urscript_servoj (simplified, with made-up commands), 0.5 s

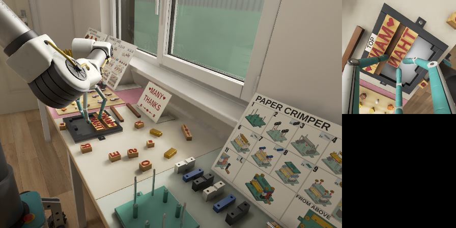R joints 33 25 -61 99 -140 94 58, 383 -13 33, 0 0 -100, -100 0 0, 37, tips 0 -39 200, 15 9 199, -15 9 199. Torso joints 478. Base. Camera 140 -860 495, 56 70 -44, 80 -59 9
servoj([0.5755, 0.4324, -1.0589, 1.7248, -2.4427, 1.6438, 1.0100])
rq_move(201)
set_thumb([0.000, -0.039, 0.200])
set_index([0.015, 0.009, 0.199])
set_middle([-0.015, 0.009, 0.199])
set_torso([0.478])
set_base([0.000, 0.000, 0.0000])

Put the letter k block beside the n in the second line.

servoj([0.6433, 0.4705, -1.0188, 1.7116, -2.3636, 1.6698, 0.9192])
set_thumb([0.000, -0.040, 0.200])
set_base([0.000, 0.000, 0.0001])
